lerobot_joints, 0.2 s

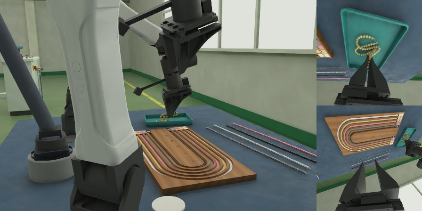R joints 42 -8 89 73 90 38, 258 -84 228, 32 30 -90, -13 95 27, 30. L joints 2 13 110 43 89 -11, 395 295 29, 24 -3 -97, 23 97 3, 5. Camera 13 -642 272, 34 92 -20, 94 -35 -2
{"right_j1.pos": 42.1, "right_j2.pos": -7.9, "right_j3.pos": 89.2, "right_j4.pos": 72.8, "right_j5.pos": 89.7, "right_j6.pos": 37.6, "right_grip.pos": 40, "left_j1.pos": 1.8, "left_j2.pos": 13.4, "left_j3.pos": 110.0, "left_j4.pos": 42.8, "left_j5.pos": 88.9, "left_j6.pos": -11.5, "left_grip.pos": 7}

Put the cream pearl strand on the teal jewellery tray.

{"right_j1.pos": 42.1, "right_j2.pos": -7.9, "right_j3.pos": 89.2, "right_j4.pos": 72.8, "right_j5.pos": 89.7, "right_j6.pos": 37.6, "right_grip.pos": 40, "left_j1.pos": 1.8, "left_j2.pos": 13.4, "left_j3.pos": 110.0, "left_j4.pos": 42.5, "left_j5.pos": 88.9, "left_j6.pos": -11.5, "left_grip.pos": 30}
